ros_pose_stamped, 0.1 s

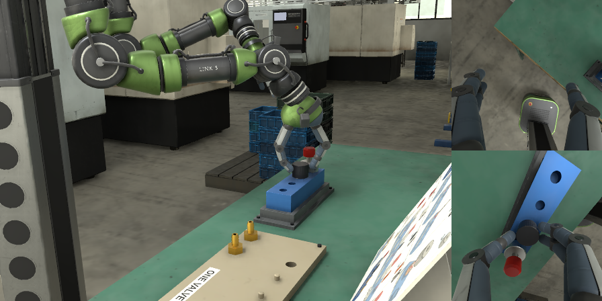R 542 -123 94, 0 0 -100, -100 -1 0, 37, tips 0 -27 145, 12 27 147, -12 27 147. L 506 236 219, 37 7 -93, 8 -100 -4, 126, tips 0 75 145, 12 -74 147, -12 -74 147. Base. Camera 376 -1107 397, 0 97 -26, 100 -1 -3
right_pose: {position: {x: 0.5424, y: -0.1226, z: 0.0942}, orientation: {x: 0.710, y: -0.704, z: 0.000, w: 0.000}}
right_gripper: {position: 0.0371}
right_thumb: {thumb_x: 0.0000, thumb_y: -0.0274, thumb_z: 0.1450}
right_index: {index_x: 0.0115, index_y: 0.0267, index_z: 0.1467}
right_middle: {middle_x: -0.0115, middle_y: 0.0268, middle_z: 0.1468}
left_pose: {position: {x: 0.5065, y: 0.2362, z: 0.2191}, orientation: {x: -0.981, y: -0.037, z: -0.190, w: 0.029}}
left_gripper: {position: 0.1261}
left_thumb: {thumb_x: 0.0000, thumb_y: 0.0752, thumb_z: 0.1454}
left_index: {index_x: 0.0115, index_y: -0.0741, index_z: 0.1465}
left_middle: {middle_x: -0.0115, middle_y: -0.0741, middle_z: 0.1465}
base: {forward: 0.0000, left: 0.0000, turn_left: 0.000}

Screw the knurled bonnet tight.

right_pose: {position: {x: 0.5430, y: -0.1229, z: 0.0939}, orientation: {x: 0.730, y: -0.683, z: 0.002, w: -0.002}}
right_gripper: {position: 0.0379}
right_index: {index_x: 0.0115, index_y: 0.0267, index_z: 0.1466}
right_middle: {middle_x: -0.0115, middle_y: 0.0261, middle_z: 0.1467}
left_pose: {position: {x: 0.5067, y: 0.2362, z: 0.2190}, orientation: {x: -0.981, y: -0.037, z: -0.190, w: 0.029}}
base: {forward: -0.0001, left: -0.0001, turn_left: 0.000}
